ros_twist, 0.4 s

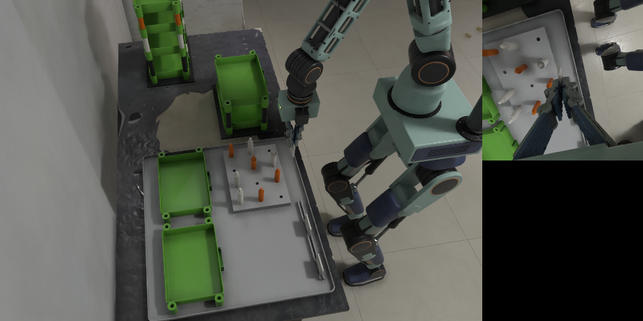R 390 38 176, 0 -5 -100, -100 0 0, 3. Base. Camera 653 800 1128, -9 -60 -80, -99 16 -1

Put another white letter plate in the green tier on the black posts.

twist: {linear: {x: 0.016, y: -0.225, z: 0.055}, angular: {x: -0.08, y: 0.02, z: 0.00}}
gripper: {position: 0.000}
cmd_vel: {linear: {x: 0.000, y: 0.000}, angular: {z: 0.000}}
